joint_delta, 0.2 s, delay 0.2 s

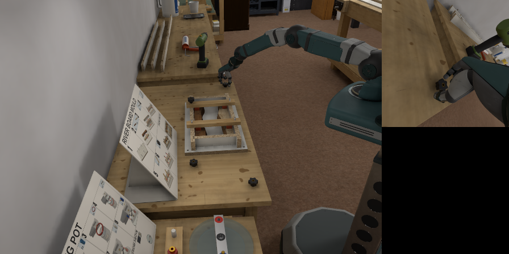R joints 9 77 44 22 -7, 829 -104 -17, 0 -7 -100, 100 -6 0, 28, tips 15 17 125, 15 77 125, 6 44 74. Torso joints 714. Base. Camera -182 1160 732, 61 -58 -54, -72 -69 -7

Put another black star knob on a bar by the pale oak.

R500500501499500490t500508500i500493500m500500500 B500500500
